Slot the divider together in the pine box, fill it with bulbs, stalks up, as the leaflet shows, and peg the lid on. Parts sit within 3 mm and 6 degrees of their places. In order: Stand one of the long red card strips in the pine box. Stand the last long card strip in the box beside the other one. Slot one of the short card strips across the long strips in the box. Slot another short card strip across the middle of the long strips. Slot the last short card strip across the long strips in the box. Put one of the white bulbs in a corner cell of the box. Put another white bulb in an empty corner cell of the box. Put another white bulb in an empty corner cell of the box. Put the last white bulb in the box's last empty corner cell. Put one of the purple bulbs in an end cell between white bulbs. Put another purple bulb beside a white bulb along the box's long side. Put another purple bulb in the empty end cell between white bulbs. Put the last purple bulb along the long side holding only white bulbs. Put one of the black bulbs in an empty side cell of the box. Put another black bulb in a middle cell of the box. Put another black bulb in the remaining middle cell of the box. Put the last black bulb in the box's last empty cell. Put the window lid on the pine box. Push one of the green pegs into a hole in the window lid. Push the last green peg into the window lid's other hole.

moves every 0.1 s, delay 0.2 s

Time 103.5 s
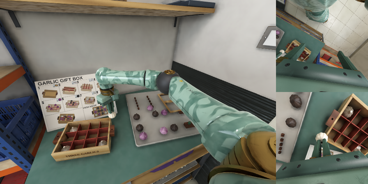C531 R453603360501600499441500419007e522544339 L433530244500600501424500435110e387501193 E460532

R489502493
R497503498
R501503500
hold
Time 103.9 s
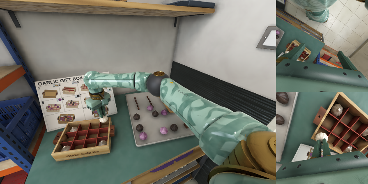C531 R447604356500600499442500418007e517545337 L433530244500600501424500435110e387501193 E460532

hold
hold
R500506499
R500514499501500500500
R500522499
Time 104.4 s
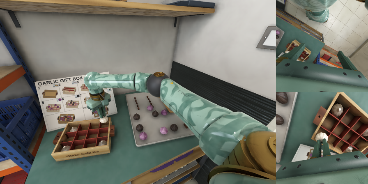C531 R447606356500600499442500418007e517545337 L433530244500600501424501435110e387501193 E460532

R500526499
R500525499
R500521500
R500514500
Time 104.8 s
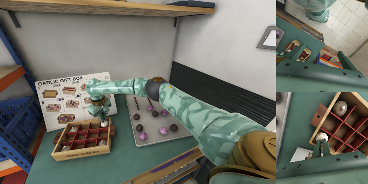C531 R447616356500600500442500418007e516551336 L433530244500600501424501435110e387501193 E460532

R500510499
hold
hold
R501501500
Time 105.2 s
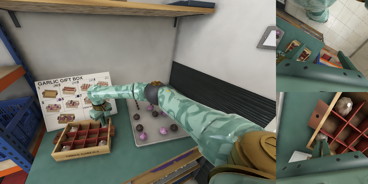C531 R447620356500600500442500418007e515553336 L433530244500600501424501435110e387501193 E460532

hold
R501501500500500500510
hold
hold
hold
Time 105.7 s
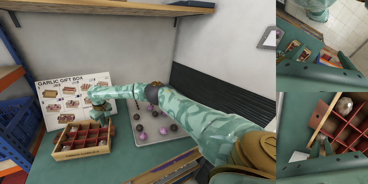C531 R447621356500600500442500418017e516554336 L433530244500600501424501435110e387501193 E460532

R500498499
R500491499
R502483500500499500500
R510475500500497501500
R520471498500495502500
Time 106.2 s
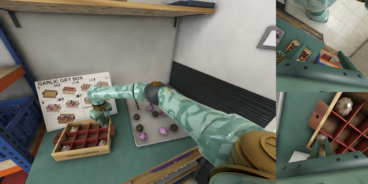C531 R447619356500600500443500418017e516552336 L433530244500600501424501435110e387501193 E460532

R536478497501492502500
R548488497501489503500
R554495497501488503500
R555496496501488503510
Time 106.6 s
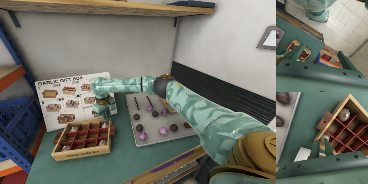C531 R458609355497600502450500413017e534548341 L433530244500600501424501435110e387502193 E460532

R556497495501487503500
R555498495500487503511
R555500496500487503500
R556502496500487503500
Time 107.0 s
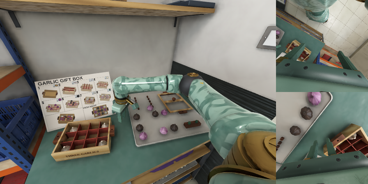C531 R480608354491600503467500406037e560548341 L433530244500600501424501435110e387501193 E460532

R555503495500487504500
R555504495500487503500
R555506495500487503500
R554508495500487503500
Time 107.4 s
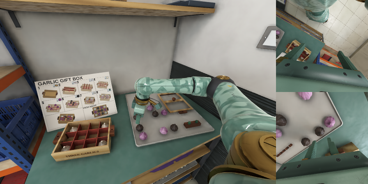C531 R502609352485599502485500401037e583547332 L433530244500600501424501435110e387501193 E460532

R553508495500488504500
R550507496500489503500
R539505497500491502500
R525503497500494502500
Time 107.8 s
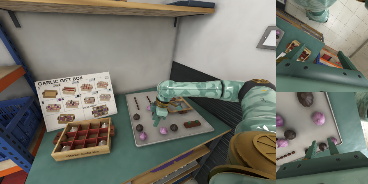C531 R525612351480598499503500400037e601544318 L433530244500600501424501435110e387501193 E460532

R512502498500497501500
R504502499
R500501500
hold
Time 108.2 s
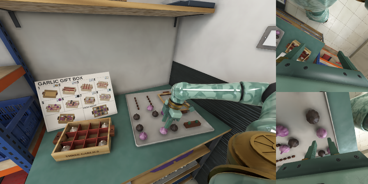C531 R534613350478597498510500401037e606542313 L433530244500600501424501435110e387501193 E460532

hold
hold
R499505499500500500488
R498512499
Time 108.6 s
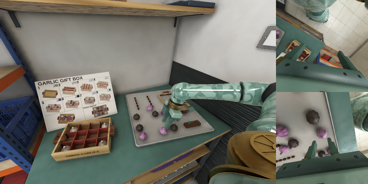C531 R534614350478598498510500401037e605542314 L433530244500600501424501435110e387501193 E460532

R499515499
R500513499
R500509499
R500505500
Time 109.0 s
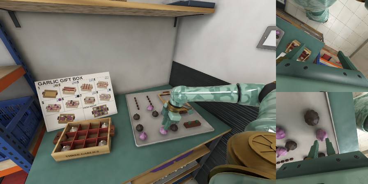C531 R533619350478598498510500401025e604543315 L433530244500600501424501435110e387501193 E460532

hold
hold
R500500499500500500476
hold
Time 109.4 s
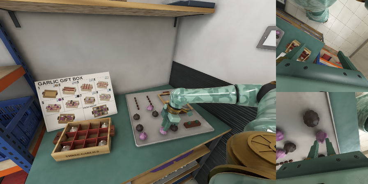C531 R533621350478598498510500401025e604543315 L433530244500600501424501435110e387501193 E460532

hold
hold
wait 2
R501492500
R500482500
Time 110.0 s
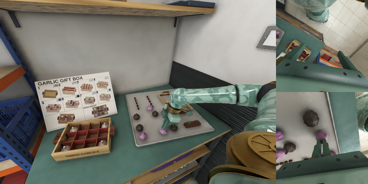C531 R533621350478598498510500401007e604543315 L433530244500600501424501435110e387501193 E460532

R498470500
R493463499
R478466497500502500500
R463476495500504500500
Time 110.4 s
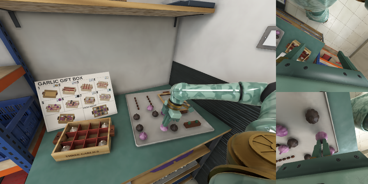C531 R532610349478598498510500401007e605542314 L433530244500600501424500435110e387501193 E460532

R451486494500505500500
R447491494500505500500
R445494494500505500500e459506533
R446494494500506501500
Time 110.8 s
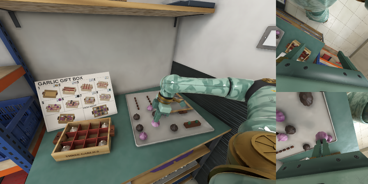C531 R514603347478598499504500400007e595545324 L433530244500600501424500435110e387501193 E460532

R446493493500506501500
R446495492500505500500
R446496493500505500500
R446497494500506501500
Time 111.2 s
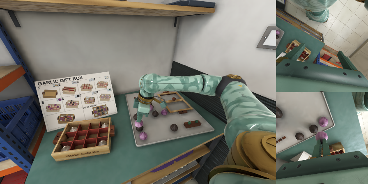C531 R492600344479598501496500400007e575546336 L433530244500600501424500435110e387501193 E460532

R447498494501506501500
R447498493501505501500
R446499492500505501500
R446501493500505501500
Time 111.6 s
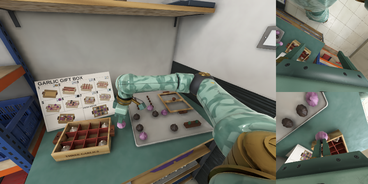C531 R469599342479598503488500401007e553546342 L433530244500600501424500435110e387501193 E460532

R447502494500506501500
R447503494501506501500
R447503494501505501500
R446504493501505501500
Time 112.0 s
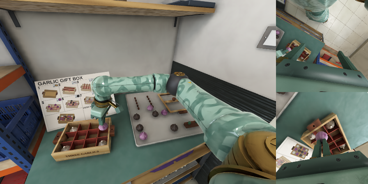C531 R447600339479598504479500402007e531547341 L433530244500600501424500435110e387501193 E460532

R446504493500506501500
R447505494500506501500
R449505494501505501500
R452505495501505501500
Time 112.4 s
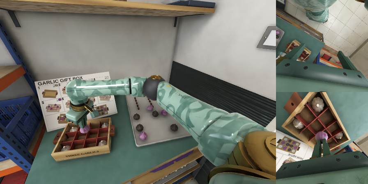C531 R424602336480598505472499404007e508548333 L433530244500600501424500435110e387501193 E460532

R463503496501504501500
R476502497
R489503499501501501500
R498504501
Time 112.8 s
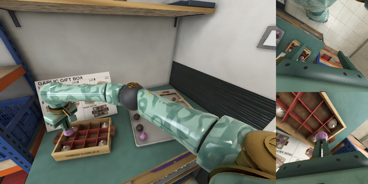C531 R408603334480598507467500406007e491548320 L433530244500600501424500435110e387501193 E460532

R501503501
R501502501
hold
hold
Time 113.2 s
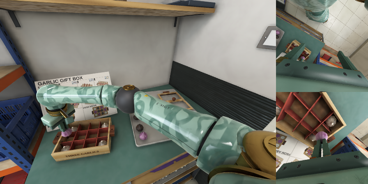C531 R407605334479598508466500406007e490549319 L433530244500600501424500435110e387501193 E460532

hold
R499505500
R498513500
R499521499
R500526499
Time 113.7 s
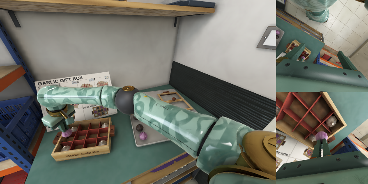C531 R407607334479598508466500406007e490551319 L433530244500600501424501435110e387501193 E460532

R500525500500500501500
R500521499
R501514500
R501509500
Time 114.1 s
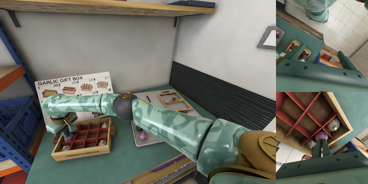C531 R406617334479597507466500406007e489556317 L433530244500600501424501435110e387501193 E460532

R500504500
R500501499
hold
hold
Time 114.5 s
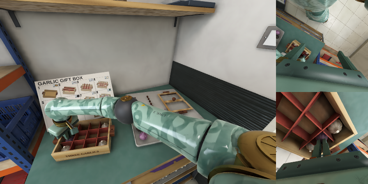C531 R406620334479597508466500406007e489558316 L433530244500600501424501435110e387501193 E460532

R501500500500500500510
hold
hold
hold
R500497499
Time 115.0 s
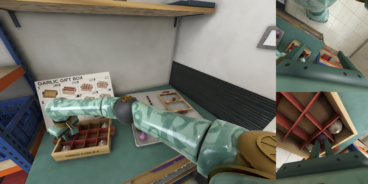C531 R406620334479597508466500406017e489558316 L433530244500600501424501435110e387501193 E460532

R500490500e499492501
R503483500e503488507
R517480501499502499500
R535483502498504498500
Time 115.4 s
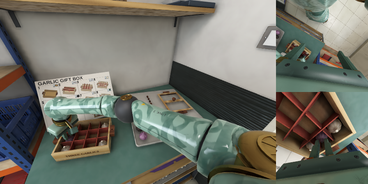C531 R407617334479597508466500406017e490555318 L433530244500600501424501435110e387501193 E460532

R549486504498506497500
R556490504498507496500
R558493503498507496500
R558494503498507496510
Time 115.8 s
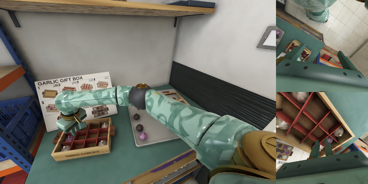C531 R424611335482598508459500409017e506551331 L433530244500600501424501435110e387501193 E460532

R559495504498508495500
R560496504497508495509e548488515
R560499503497508496500
R560500503497507496500
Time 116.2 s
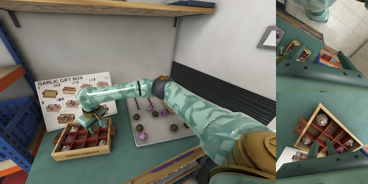C531 R449609337488599507449500414036e527547340 L433530244500600501424501435110e387501193 E460532

R559502503497507496500
R559504503497507496500
R559505503497508496500
R559506503497508496500
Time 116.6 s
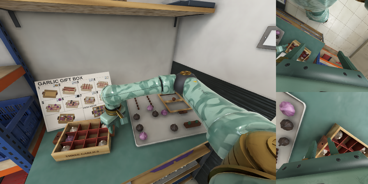C531 R473610338493600504441499420036e549546342 L433530244500600501424501435110e387501193 E460532

R558507503497507496500
R555506503497507496500
R542505502498505496500
R528503501499503497500
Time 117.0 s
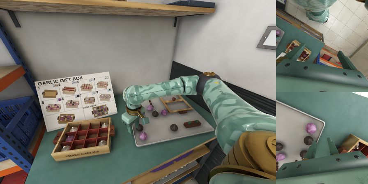C531 R496612340497600501432499426036e569546338 L433530244500600501424501435110e387501193 E460532

R514502501
R505502501
R501501500500501500500
hold
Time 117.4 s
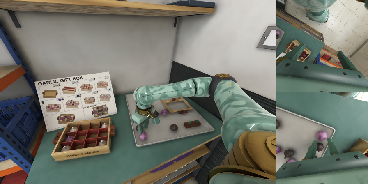C531 R504614341500600500430500428036e575546336 L433530244500600501424501435110e387501193 E460532

R500499499500500500500
R500500500
R500500500
hold
hold
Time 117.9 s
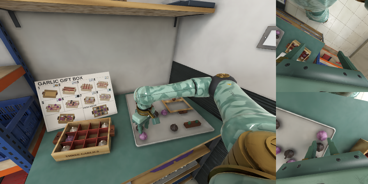C531 R504614341500600500430500429036e575546336 L433530244500600501424501435110e387501193 E460532

R500505500500500500488
R500511500
R500514500
R501513500
R501509500
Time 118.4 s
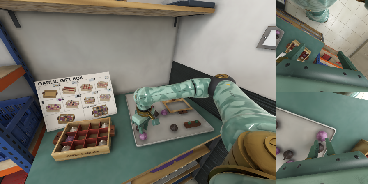C531 R504617341500600500430500429024e574547336 L433530244500600501424501435110e387501193 E460532

R501506500
hold
hold
hold
